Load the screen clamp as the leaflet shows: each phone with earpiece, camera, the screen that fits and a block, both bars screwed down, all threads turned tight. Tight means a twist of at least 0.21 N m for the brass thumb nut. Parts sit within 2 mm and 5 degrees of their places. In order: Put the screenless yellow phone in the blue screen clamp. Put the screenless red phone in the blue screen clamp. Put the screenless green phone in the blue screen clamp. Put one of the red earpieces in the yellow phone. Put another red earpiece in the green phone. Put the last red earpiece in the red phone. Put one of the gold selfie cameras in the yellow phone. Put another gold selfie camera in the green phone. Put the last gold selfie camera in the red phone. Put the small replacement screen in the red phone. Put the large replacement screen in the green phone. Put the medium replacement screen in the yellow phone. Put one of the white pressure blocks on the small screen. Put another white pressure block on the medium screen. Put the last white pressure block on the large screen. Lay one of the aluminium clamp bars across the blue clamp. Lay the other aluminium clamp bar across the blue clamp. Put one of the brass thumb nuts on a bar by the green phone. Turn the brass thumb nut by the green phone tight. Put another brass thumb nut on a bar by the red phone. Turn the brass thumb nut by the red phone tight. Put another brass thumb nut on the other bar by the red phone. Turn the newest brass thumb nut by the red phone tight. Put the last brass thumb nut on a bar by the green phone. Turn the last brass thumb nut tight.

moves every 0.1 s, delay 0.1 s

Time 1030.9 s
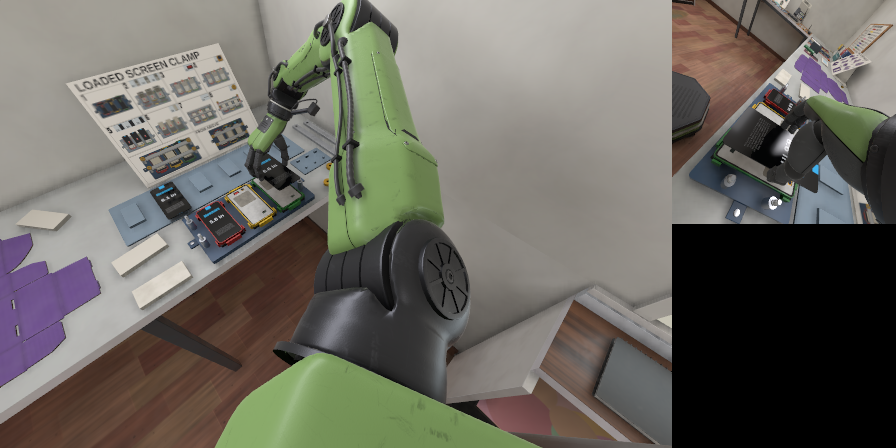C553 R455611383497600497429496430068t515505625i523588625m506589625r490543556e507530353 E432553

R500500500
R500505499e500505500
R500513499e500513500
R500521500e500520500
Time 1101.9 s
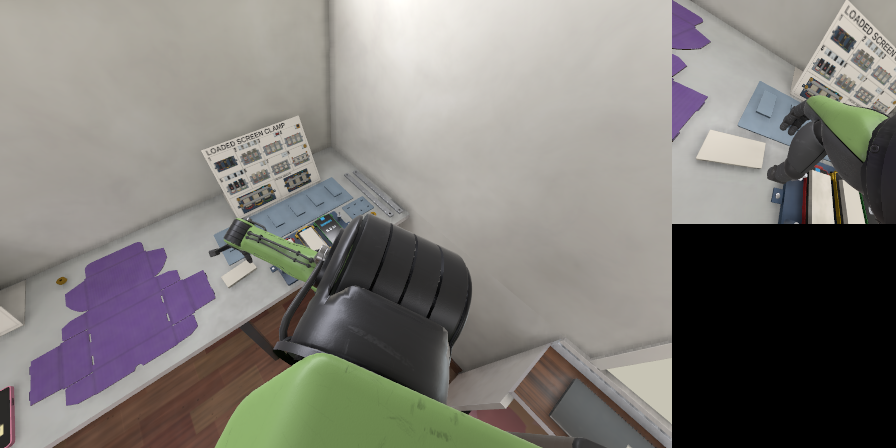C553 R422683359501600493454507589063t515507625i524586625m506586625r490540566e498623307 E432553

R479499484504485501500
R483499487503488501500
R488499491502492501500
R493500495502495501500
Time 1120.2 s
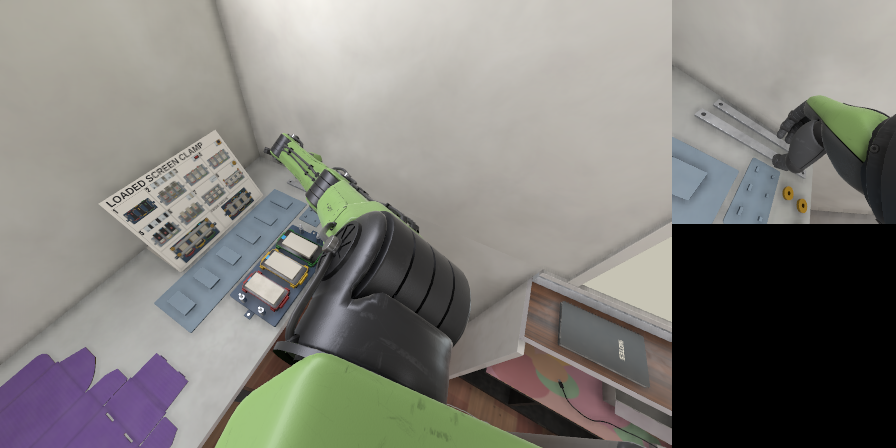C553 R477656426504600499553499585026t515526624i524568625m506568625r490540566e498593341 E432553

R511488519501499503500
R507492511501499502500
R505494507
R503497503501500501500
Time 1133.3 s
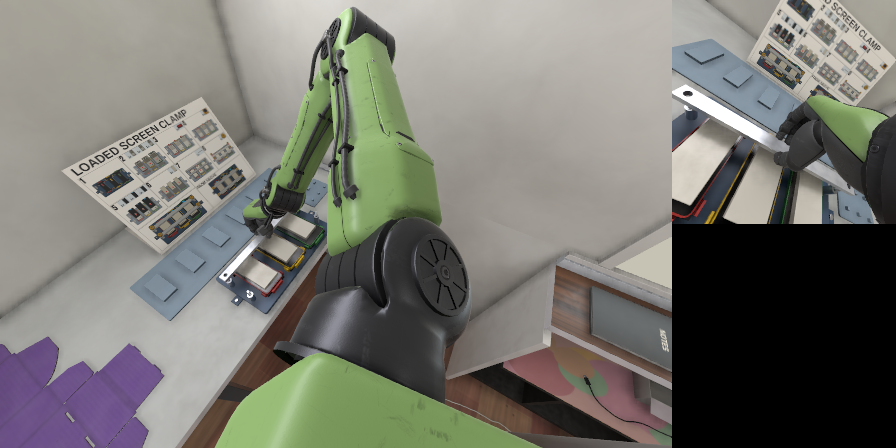C553 R448643351499600500415499552017t514531624i524562625m506563625r490543556e507533354 E432553

hold
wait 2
R499499499500501500500
R499499499500502500500t502515496
hold
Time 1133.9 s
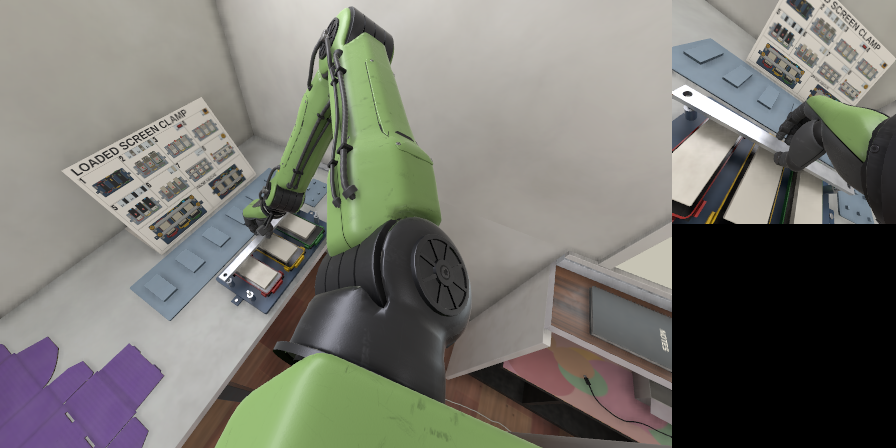C553 R448643351499600499415500553017t514531624i524562625m506563625r490543556e506533354 E432553

hold
hold
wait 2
R500501500
R500504500e500505500
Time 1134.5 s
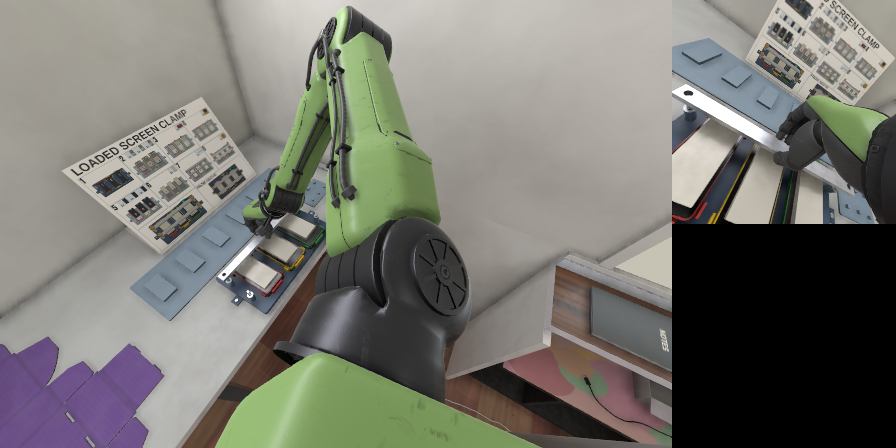C553 R448643351499600499415500553017t514531624i524563625m506563625r490543556e506533354 E432553

R500506500e501508500
R500505499e500506500
Re499502500
hold
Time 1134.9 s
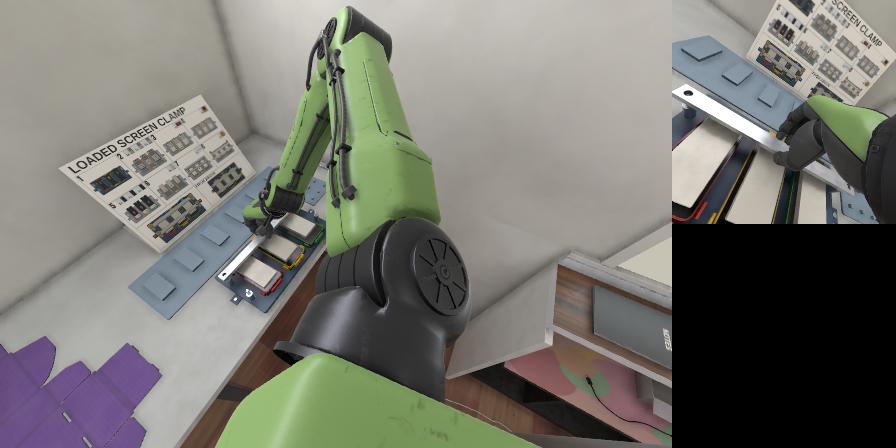C553 R448643351499600499415500553017t514531624i524563625m506563625r490543556e506533354 E432553

hold
R500501500
R500505500e500506500
R499510500e501511500
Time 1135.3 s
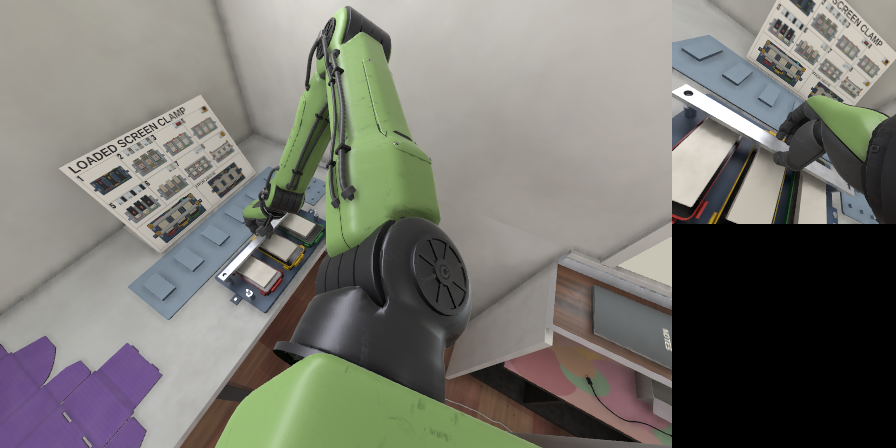C553 R448643351500600499415500553017t514531624i524563625m506563625r490543556e506533354 E432553

R499511500e501512500
Re499506500
hold
hold
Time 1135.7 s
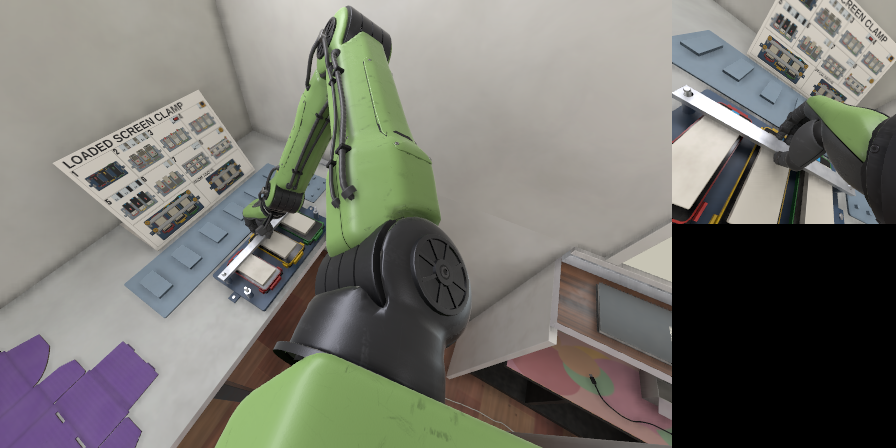C553 R447643351499600499415500553017t514531624i524563625m506563625r490543556e506533354 E432553

hold
hold
R500500499t502511497i499494498m500495498
R500500499t500503499i500498499m500499499
Rt500499500i500501500m500501500
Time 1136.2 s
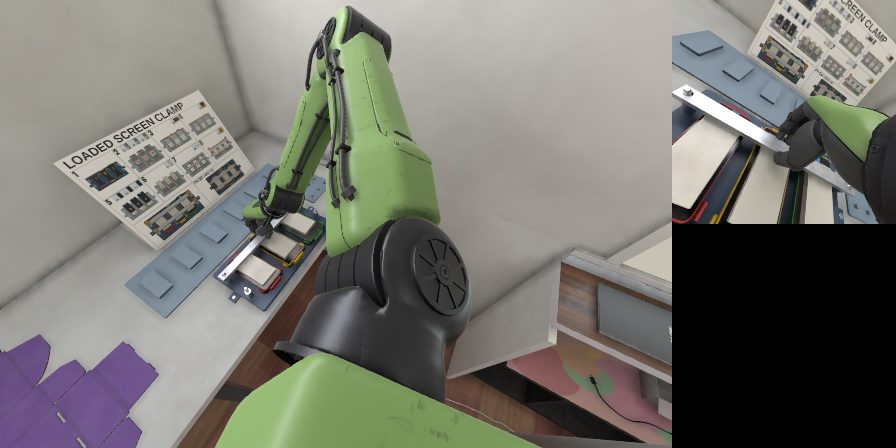C553 R448643351499600499415500553018t515530624i524563625m506563625r490543556e506533354 E432553

Rt500498500i500502500m500502500
Rt500497500i500503500m500503500
Rt500496500i500504500m500504500
Rm500502500r500499502
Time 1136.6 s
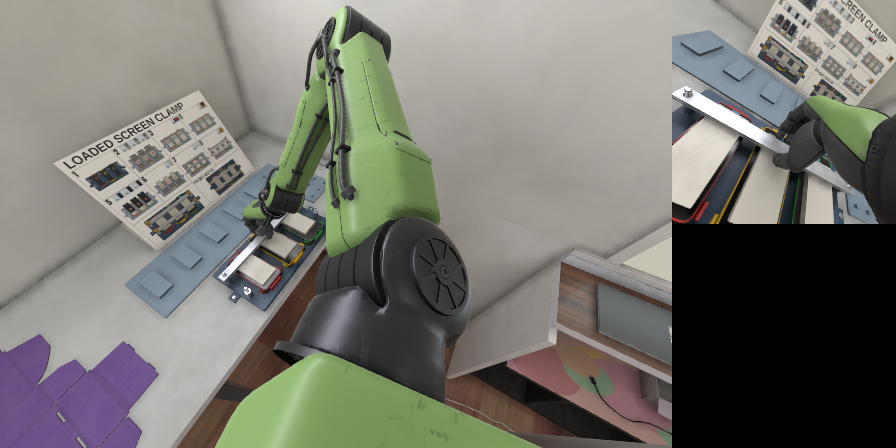C553 R448643351499600499415500553024t514527624i524566625m506566625r490543556e505533354 E432553

Rm500501500r500499505
Ri500501500m500501500r500499505
Rr500499506
Rr500499505
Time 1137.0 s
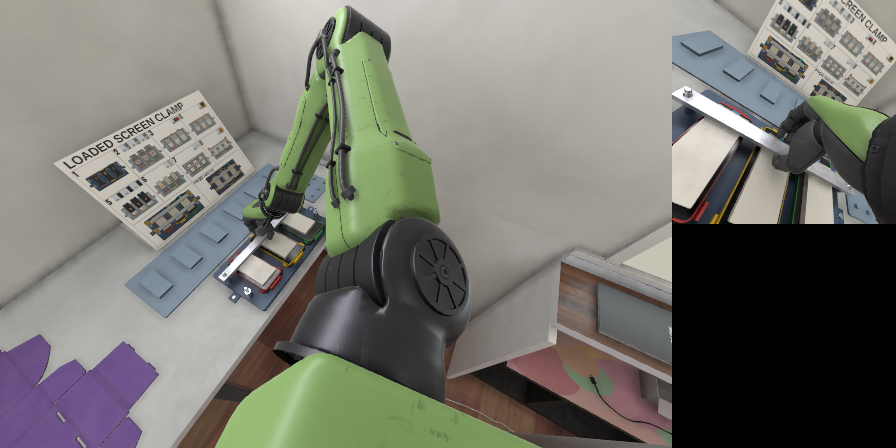C553 R448643351499600499415500553029t514525624i524568625m506568625r490541561e505533354 E432553

Rr500499504
hold
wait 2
R500495500e501496500
R500487500e501488500
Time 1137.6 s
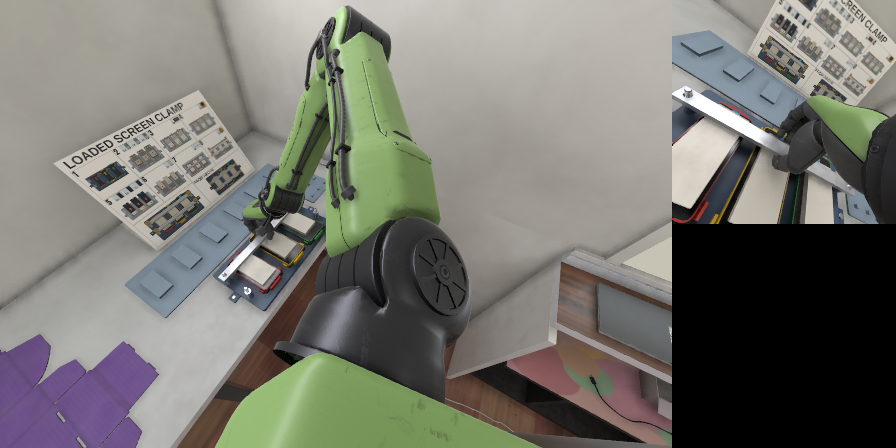C553 R448643351499600499415500553029t514525624i524568625m506569625r490540566e505533354 E432553

R500478500e503481500
R500472499e506478500
R500470499e508478501
R501471500e506478500
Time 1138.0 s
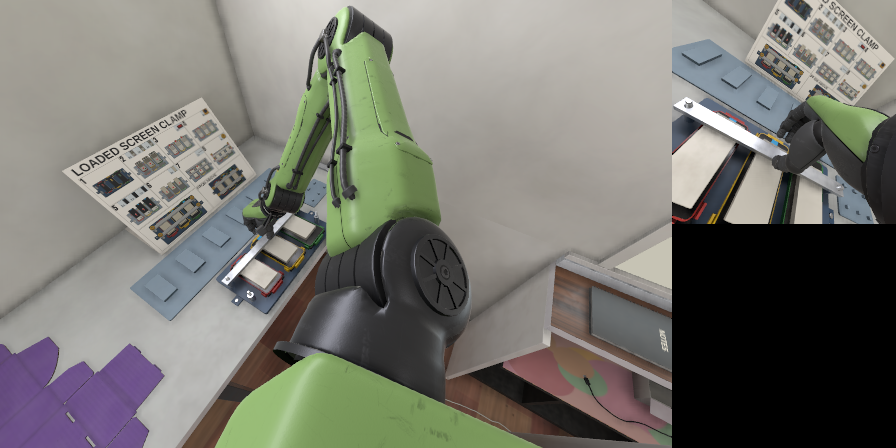C553 R447642351498600500415499553029t514525624i524568625m506569625r490540566e507533354 E432553

R501474500e503478500
R501475500e500477500
R500477500e496476500
R500483500e491478499
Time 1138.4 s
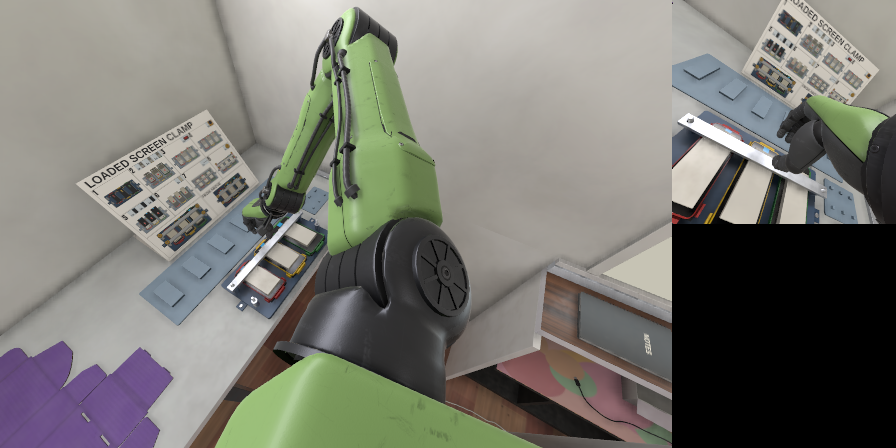C553 R447642351498600500415498553029t514525624i524568625m506569625r490540566e508533354 E432553

Re493487499
hold
hold
hold
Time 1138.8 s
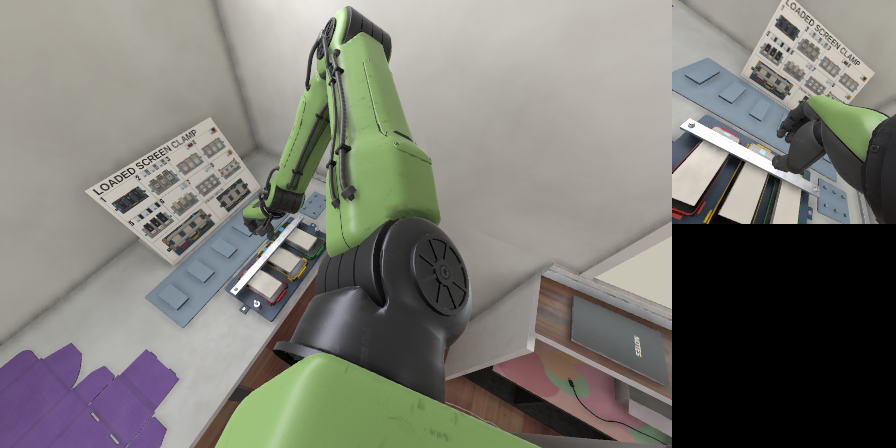C553 R448643351499600499415500553029t514525624i524568625m506569625r490540566e506533354 E432553

R500499500
R501499502501501500500
R504499512501504502500
R508499525502508505500
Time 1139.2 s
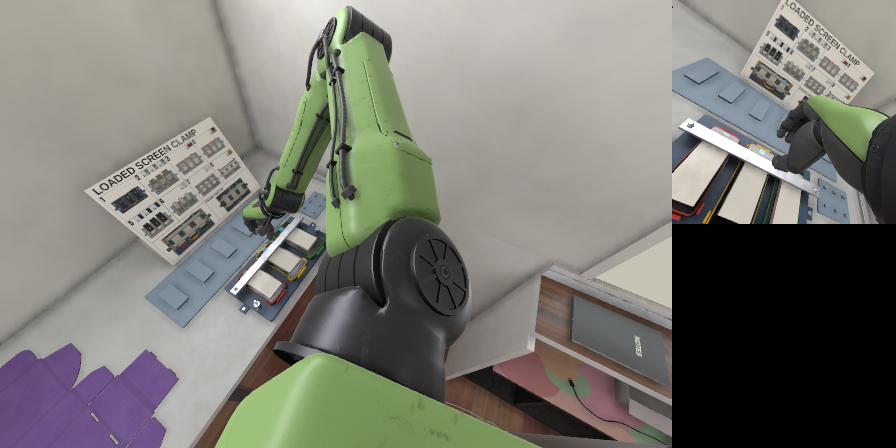C553 R448643352499600500416499554029t514525624i524568625m506569625r490540566e506533354 E432553

R515500537503512507500
R520502544504514508500
R523504546504516509500
R523505545504517509500
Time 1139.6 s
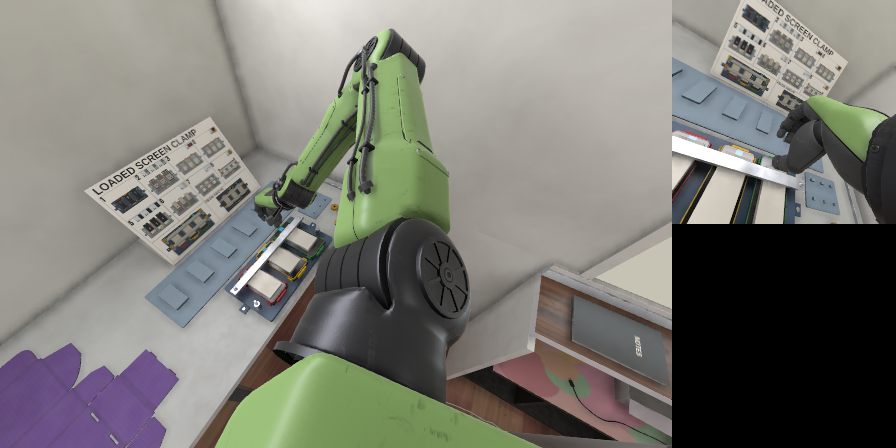C553 R452643365490599505425490566029t514525624i524568625m506569625r490540566e522541354 E432553

R523506543505517508500
R521507542505517507500
R520509542505517507500
R518509541505517507500
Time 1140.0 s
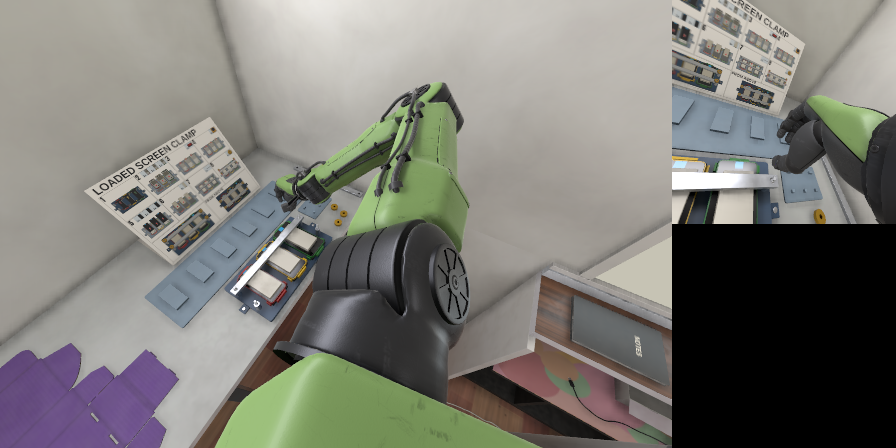C553 R461646384481597514445478580029t514525624i524568625m506569625r490540566e541558349 E432553

R516510540505518506500
R514510540504518505500
R512512538503519504500
R511512538502519503500
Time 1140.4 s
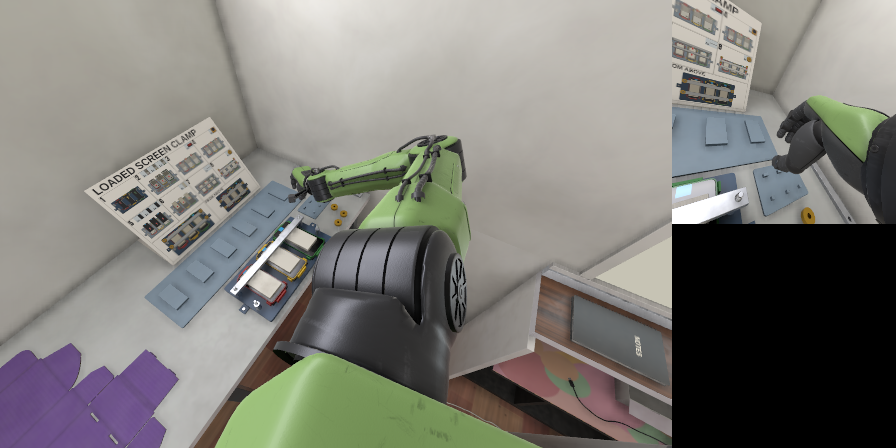C553 R469650401478594524468469590029t514525624i524568625m506569625r490540566e547577341 E432553

R509513537501519502500
R509512536500519501500
R508511533498519500500
R508510531497519499500
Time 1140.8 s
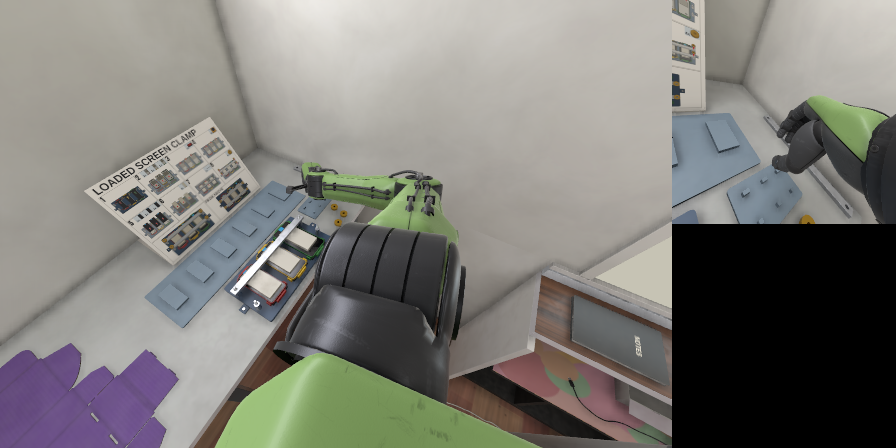C553 R473656416482593531494468594029t514525624i524568625m506569625r490540566e539594336 E432553

R508509528495519498500
R509507525494518498500
R510505522493517498500
R512503519492516498500
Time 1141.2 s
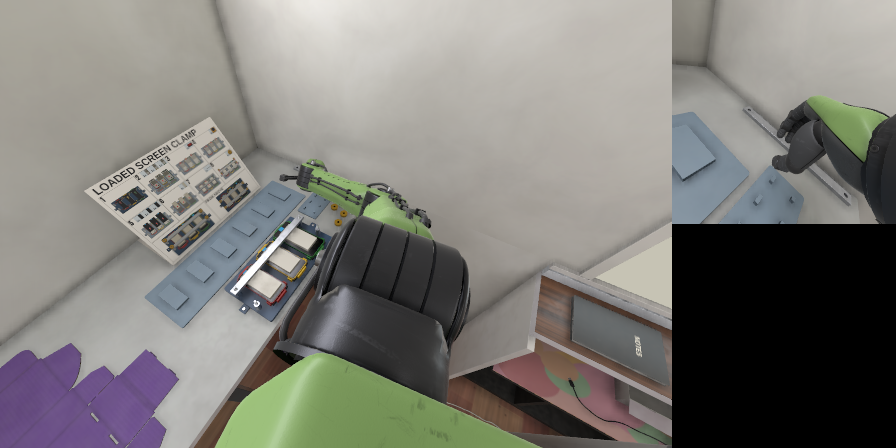C553 R476662427492596528519474595029t514525624i524568625m506569625r490540566e522601335 E432553

R513501515491515498500
R514499511491514498500
R515498507490513499500
R515497503490511500500
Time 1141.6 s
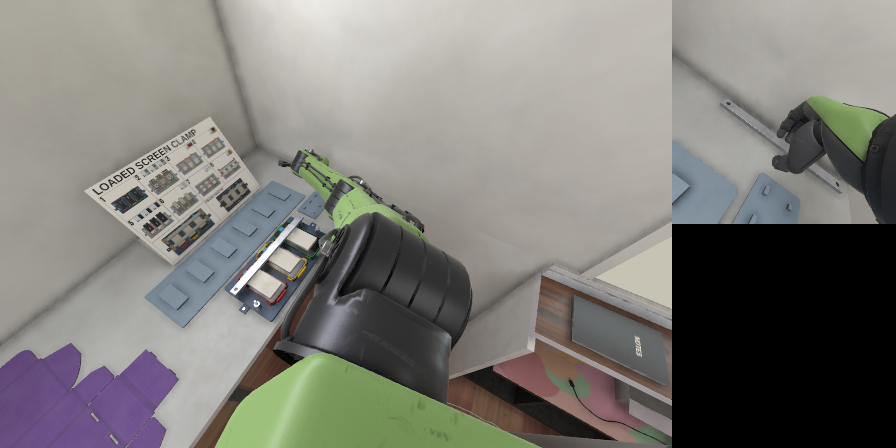C553 R481663433499599516538485591029t514525624i524568625m506569625r490540566e505597339 E432553

R513497499491509500500
R510498496493506500500
R506499496495504500500
R504499497497503500500
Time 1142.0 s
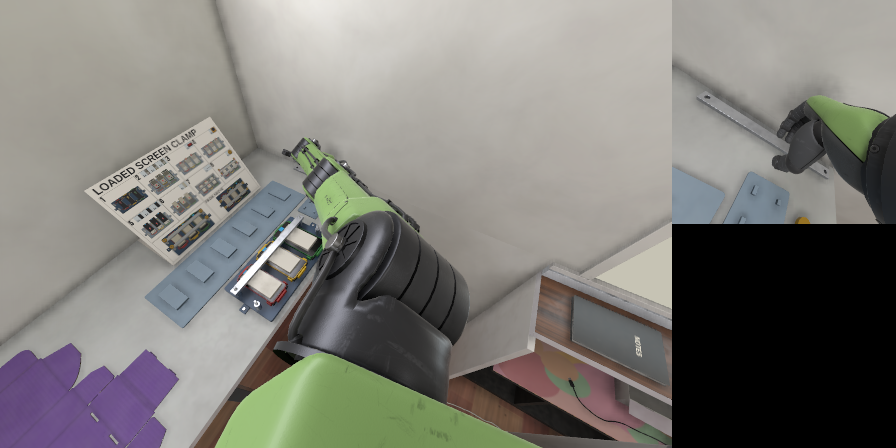C553 R486663433500600503550497587029t514525624i524568625m506569625r490540566e496588344 E432553

R502499498
R501500499499500500500
hold
hold
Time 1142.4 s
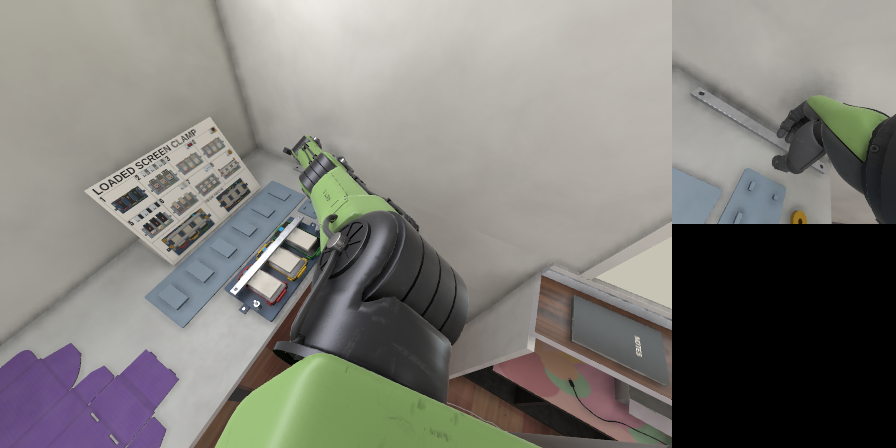C553 R487663432500600500552500585029t514525624i524568625m506569625r490540566e494586344 E432553

R498497500
R497496501
hold
R499499500
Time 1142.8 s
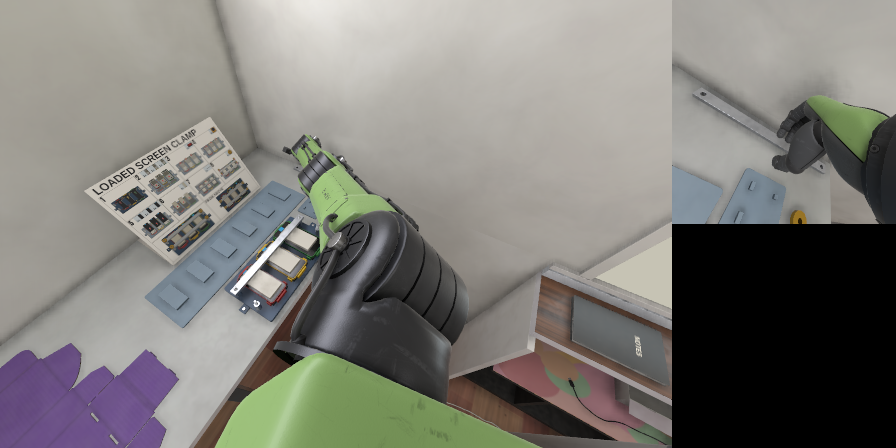C553 R487662432500600500552500585029t514525624i524568625m506569625r490540566e494586344 E432553

hold
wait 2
Rt505502500i500505501m500501501
Rt528514498i501524500m500514504r500499507
Rt547534486i502547492m500539503r499508533
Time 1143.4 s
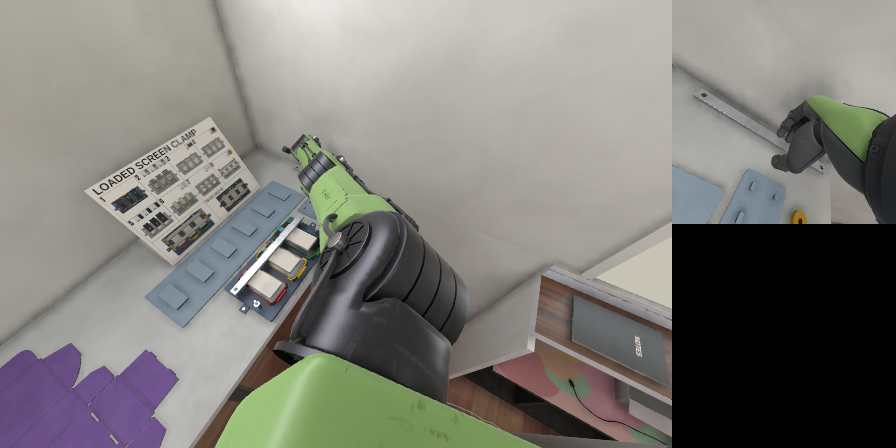C553 R487662432500600500552500586030t518526625i524572626m506570626r490540566e494586344 E432553

Rt545551469i502559477m499568487r495549553
Rt519558457i501545476m498563476r494593530
Rt494547463i500526481m498539476r494589498
Rt488527479i501520484m500531477
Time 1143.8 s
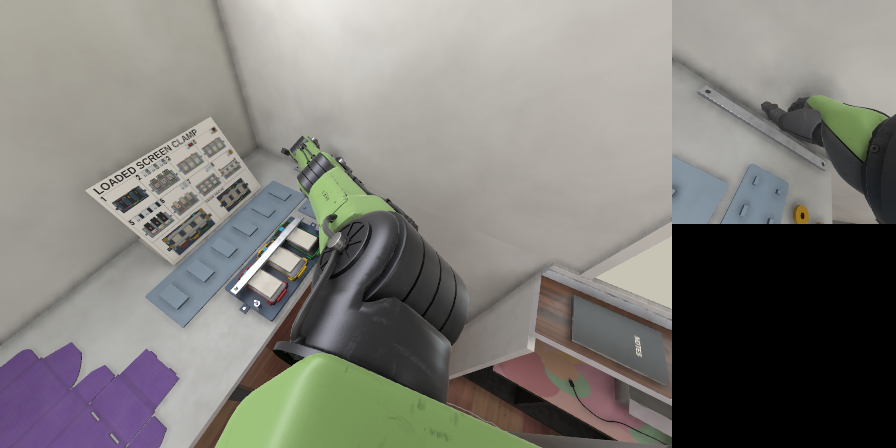C552 R486663431500600499552501586025t570586588i525625613m505626623r485611619e494586345 E432553

Rt494509492i502511490m500522484r499513491
R509493510t498496506i503503498m501495501r500501499
R510493511t492488514i502494504m501440501r503455511
Rt483482517i503490507m501412465r506415485
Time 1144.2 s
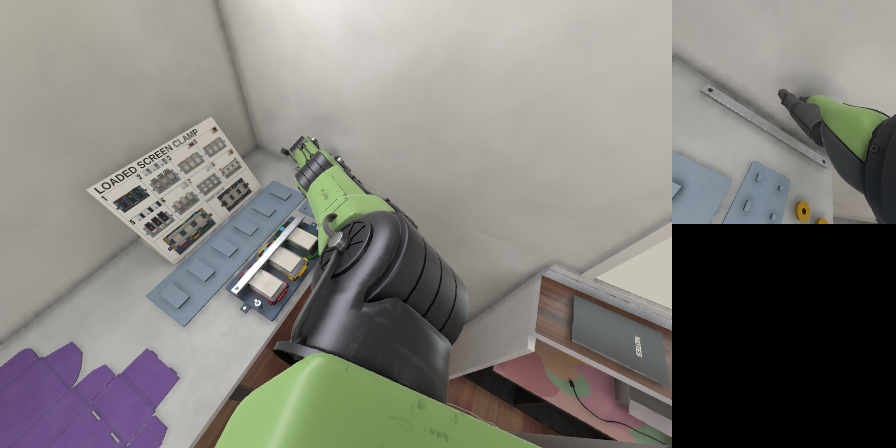C552 R486662431500600498552502585010t559599579i525625613m504624623r484625614e493585345 E432553

Rt476482512i501491505m501429439r506419449
R501501501i502494503r506458444
Rt490496502i501495503m500498477
R498500499t498497501m500500494
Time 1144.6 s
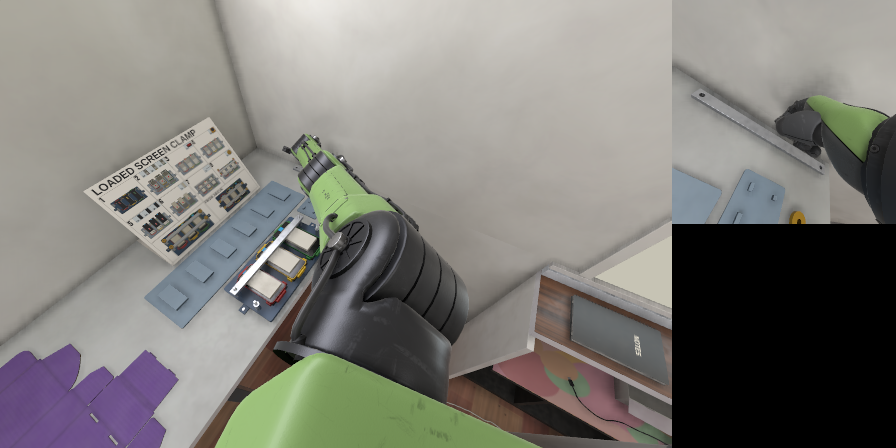C553 R487662432500600500552500585000t534580594i528612620m505539568r491536567e494585344 E432553

R498499499t500498500m500501498r500501494
R499501500
R500508500e500508500
R500517500i500500499e500516500
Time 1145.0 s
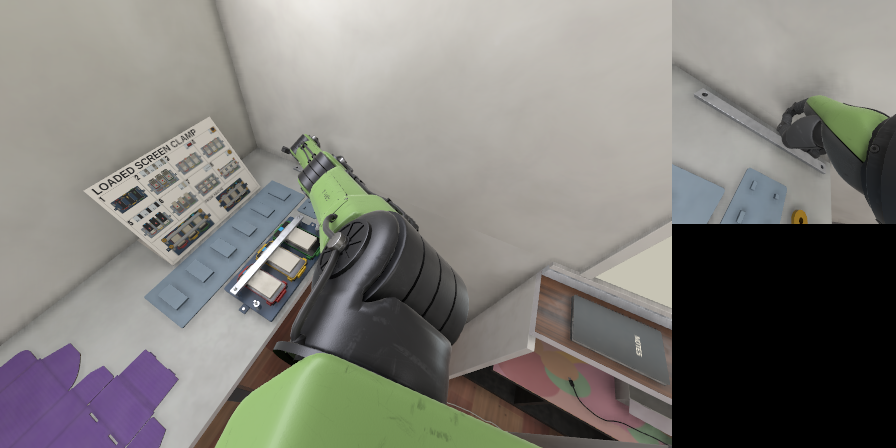C553 R486662432500600500552500586000t533578594i528610622m505540564r490537560e494585344 E432553

R501525500e500522500
R501527501e500524500
R500524501e500524500
R500518501e500521501
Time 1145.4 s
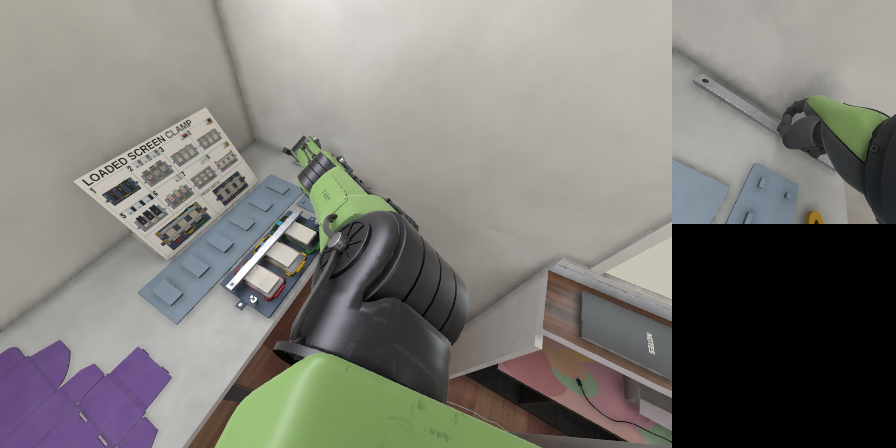C553 R487663432500600500552500586000t533578594i528609621m505541564r490537559e494585344 E432553

R500510501e500512500
hold
hold
hold
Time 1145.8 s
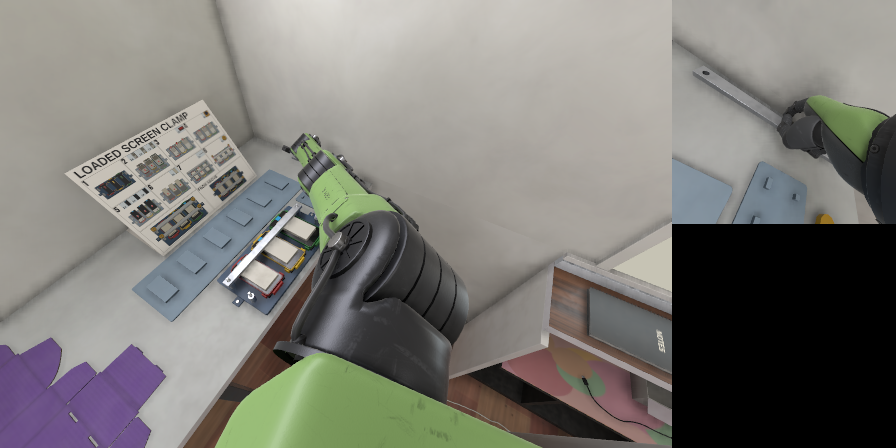C553 R486661432500600500552500586000t533578594i528610621m505541564r490537559e494585345 E432553

hold
R497501496500501499500
R493501492500502498500
R490501488500502497500i500499501
R490501486501502497500
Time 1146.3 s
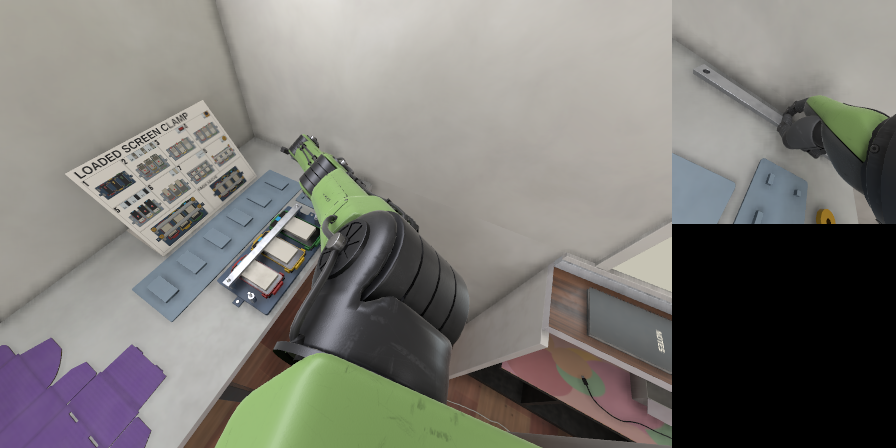C553 R485662431501600500553499585000t533578594i528611621m505541564r490537559e495588343 E432553

R492501487i500499501
R494501489500501498500
R496500494500500499500
hold
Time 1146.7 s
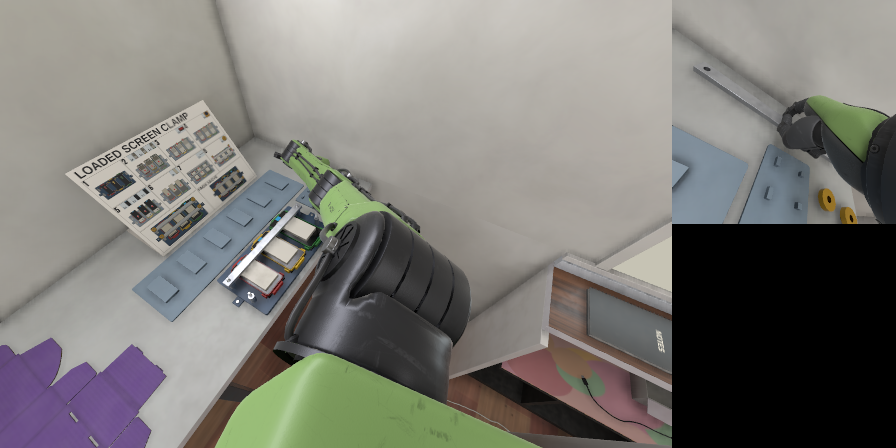C553 R482662426505600501555496584000t533578594i529611621m505541564r490537559e499594341 E432553

hold
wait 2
Ri501498500
R500495500e500494500
R500486500e500486500
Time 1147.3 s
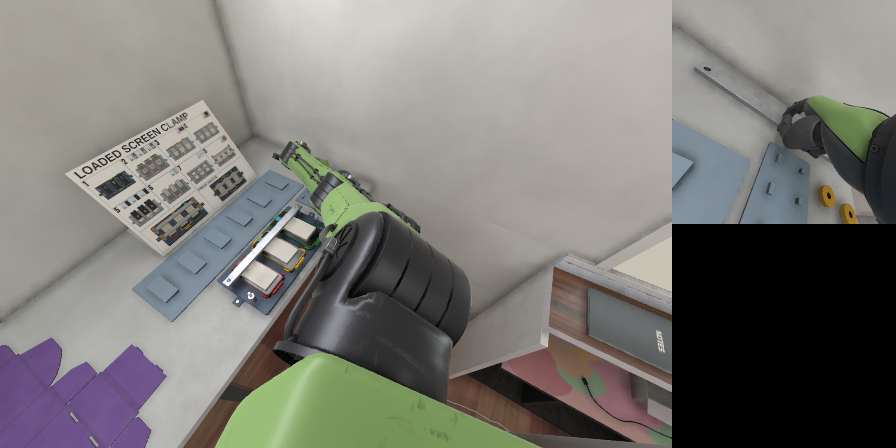C553 R482662425505600501555496584000t533578594i529610621m505541564r490537559e500595340 E432553

R500478499e501479500
R500475499i500501500e501477500
R501478499e500477500
R500486500i499501500e499483500
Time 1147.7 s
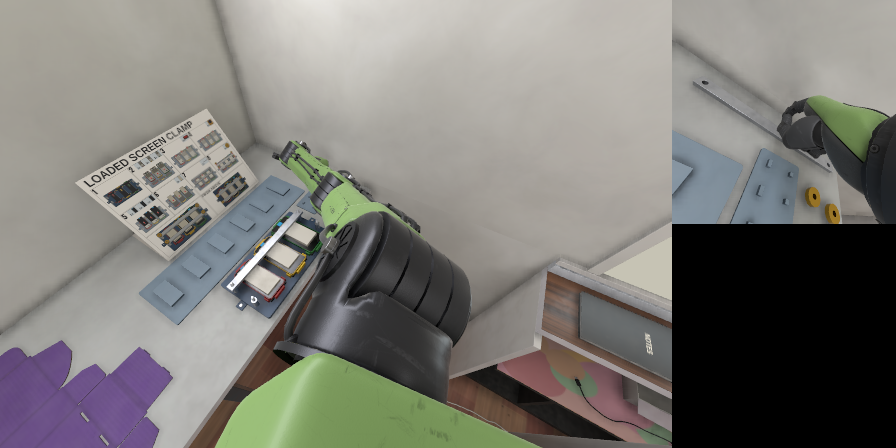C553 R482662426505600501555496584000t533578594i529609621m505541564r490537559e500596340 E432553

R500495500
hold
hold
hold
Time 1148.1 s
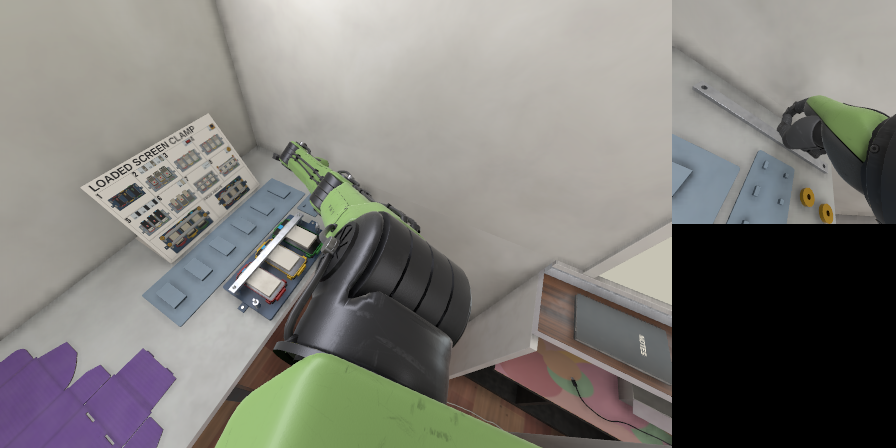C553 R482662425505600501555496584000t533578594i529610621m505541564r490537559e500595340 E432553

hold
Rt500499501
Rt499488513i499499501m500498508r500501500
Rt495463528i497498502m500505534r500501501
Rt490438530i496496503m500531554r500502504
Rt486426515m501565548r500502506
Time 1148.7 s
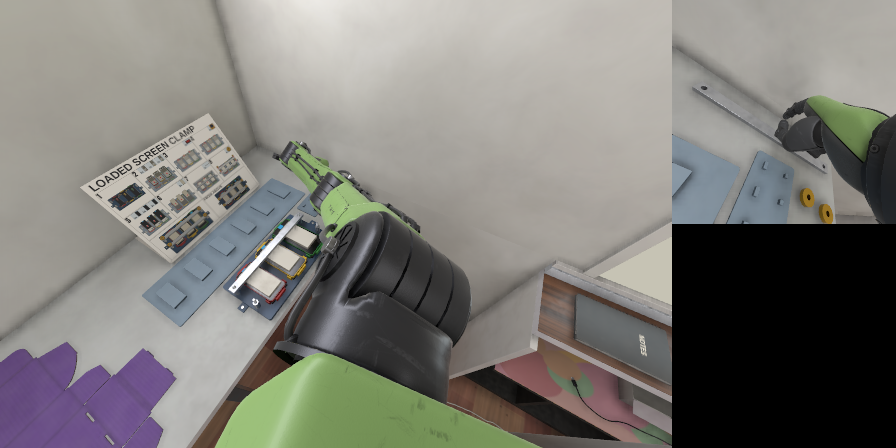C553 R482662425505600501555496584000t532564609i527610622m506538578r490538559e500595340 E432553

Rt487446501i498497501m501559524
Rt491471495r500501503
Rt496489497m500511499
hold
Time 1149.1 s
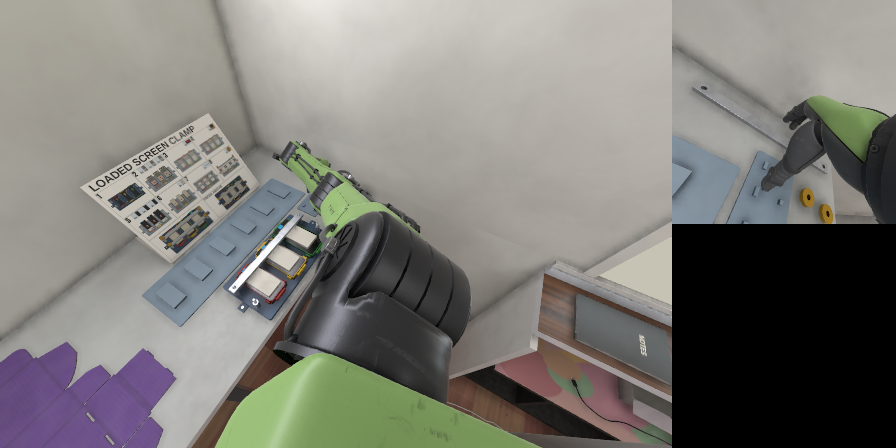C553 R482662426505600501555496584096t516492624i524605624m506603626r490540565e500595340 E432553

Rt500503501i500498501m500499500
Rt500511501i500486501m500490499
Rt500511501i500485501m500489500
Rt500512500i500489500m500488500
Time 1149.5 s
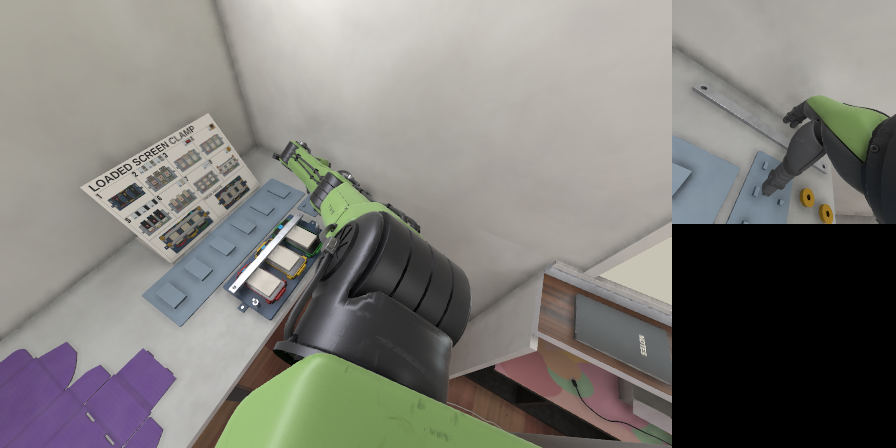C553 R482662426505600501555496584093t515493624i524600626m506602625r490540566e500595340 E432553

Rt500511500i500489500m500488501
Rt500512500i500489500m500488500
Rt500512500i500489500m500488500
Rt500511500i500488500m500488500
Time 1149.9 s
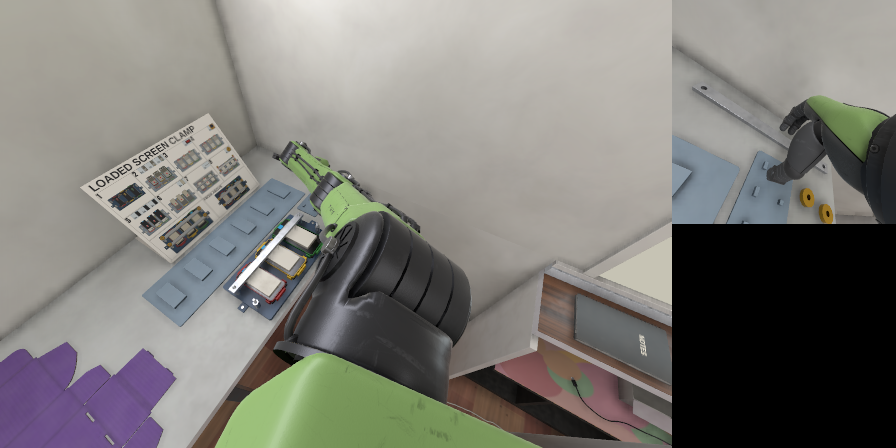C553 R482662425505600501555496584061t515508625i524583626m506586626r490540566e500595340 E432553

Rt500510500i500489500m500488500
Rt500509500i500494500m500494500
Rt500503500i500497500m500495500
Rt500504500
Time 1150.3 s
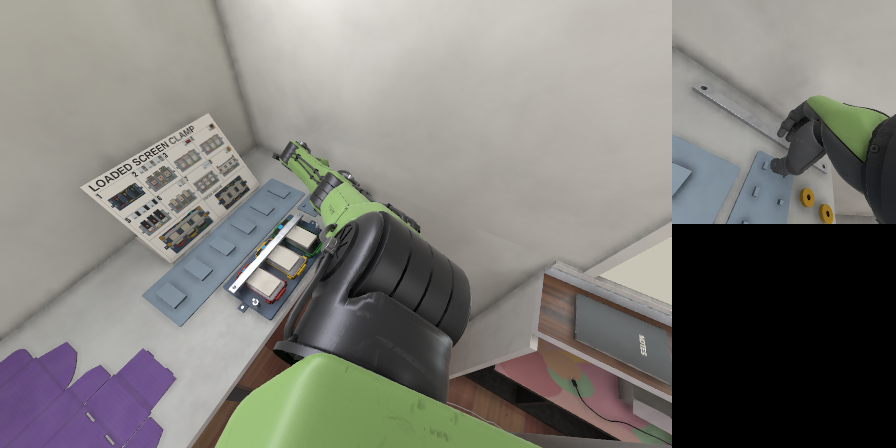C553 R482662425505600501555496584035t515521625i524570626m506572626r490540566e500595340 E432553

Rt500503499i500497499m500497499
Rt500502500i500500499m500499500
Ri500501500
hold
hold
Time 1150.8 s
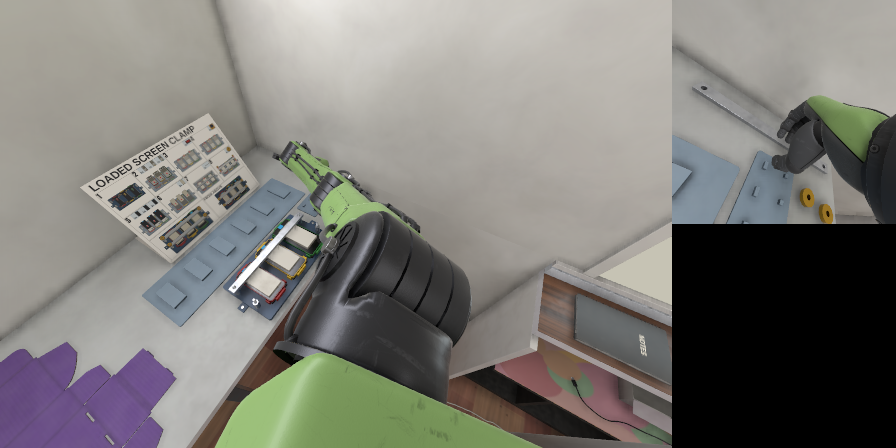C553 R482662425505600501555496584029t515525625i524569625m506569626r490540566e500595340 E432553

hold
R501493505
R502485512500500501500
R504476519500500502500
R505473521500500503500
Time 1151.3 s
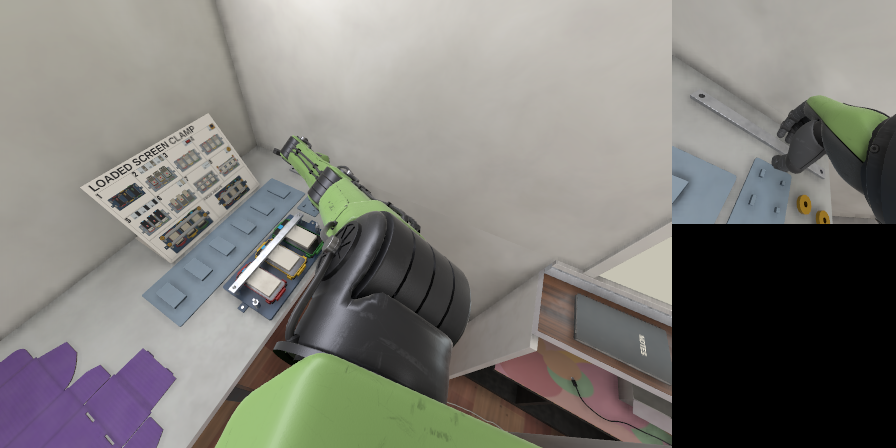C553 R482658429504600501555497584029t515525625i524569625m506569626r490540566e499593341 E432553

R506474519500500503500
R506480513499500502500
R505486508
R503491505500500501500
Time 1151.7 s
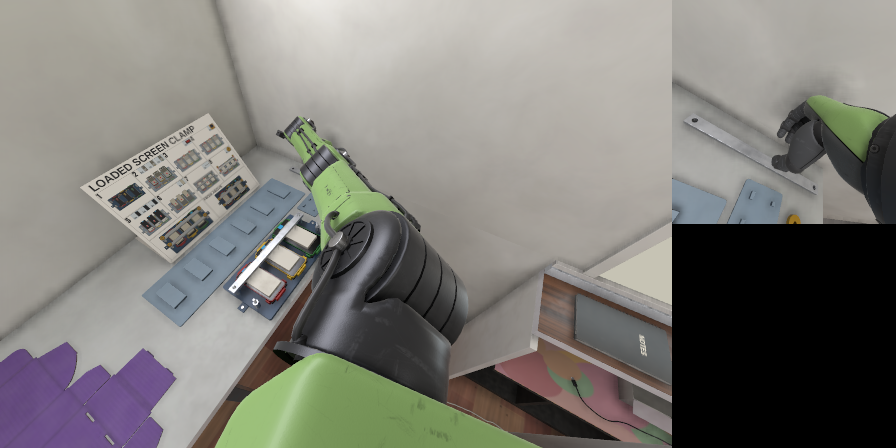C553 R485649436501600500555500584029t515525625i524569625m506569626r490540566e495583346 E432553

hold
hold
R500500500
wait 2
R500501500
R500507500e500507500
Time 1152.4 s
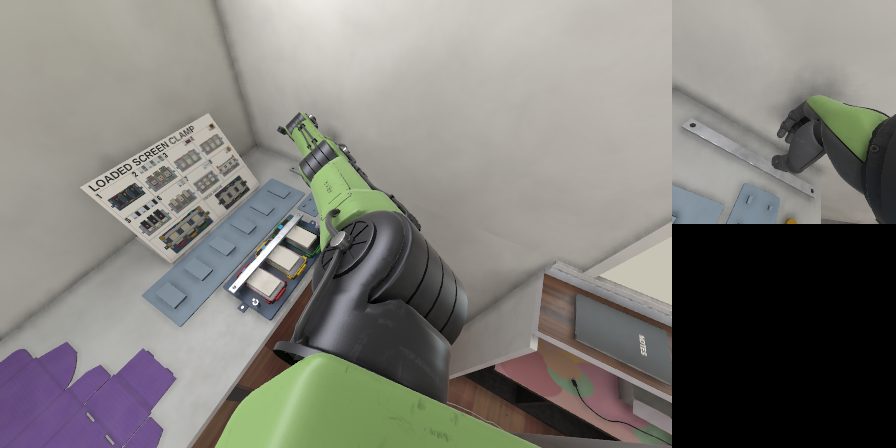C553 R485648437500600500555500584029t515525625i524569625m506569626r490540566e495581347 E432553

R500515499e500516500
R499523500e499521500
R499528500e499523500
R500528500e499524500
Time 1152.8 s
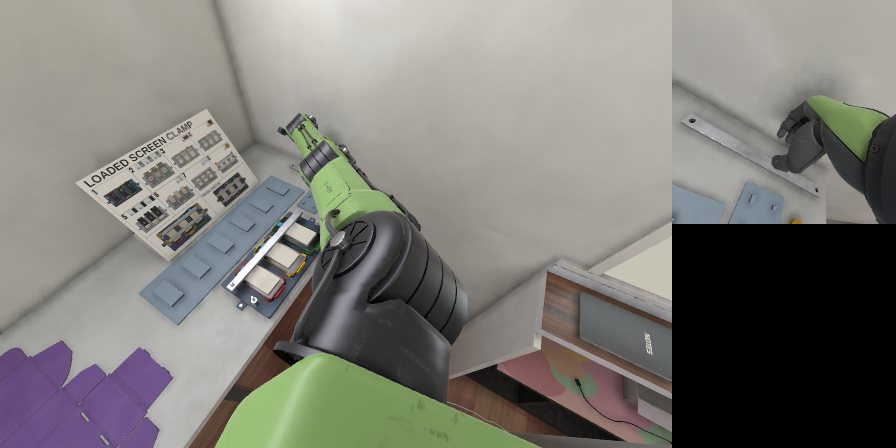C553 R485648437500600500554500584029t515525625i524569625m506569626r490540566e495581347 E432553

R500526500e500524500
R500523501e500523500
R499523501e500523500
R499523501e500523500
